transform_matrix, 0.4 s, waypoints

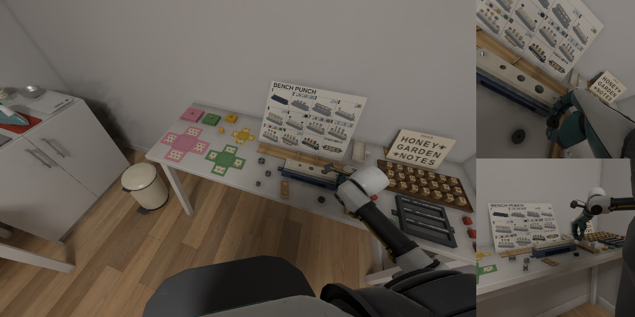R 380 -473 884, -1 0 -100, 81 -59 0, 20, tips 15 27 124, 24 61 125, 6 62 125, -10 42 57, -22 42 51. Base. Camera 68 -18 1517, 63 -10 -77, -17 -99 0
matrix: 0.593 0.805 -0.006 0.380 0.805 -0.593 0.000 -0.473 -0.004 -0.005 -1.000 0.884; gripper: 0.020; thumb: 0.015 0.027 0.124; index: 0.024 0.061 0.125; middle: 0.006 0.062 0.125; ring: -0.010 0.042 0.057; little: -0.022 0.042 0.051
base: 0.000 0.000 0.000

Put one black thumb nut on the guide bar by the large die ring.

matrix: 0.304 0.953 0.000 0.411 0.953 -0.304 -0.001 -0.486 -0.001 0.000 -1.000 0.904; gripper: 0.006; thumb: 0.016 0.042 0.120; index: 0.023 0.055 0.123; middle: 0.006 0.056 0.123; ring: -0.010 0.043 0.056; little: -0.021 0.041 0.051
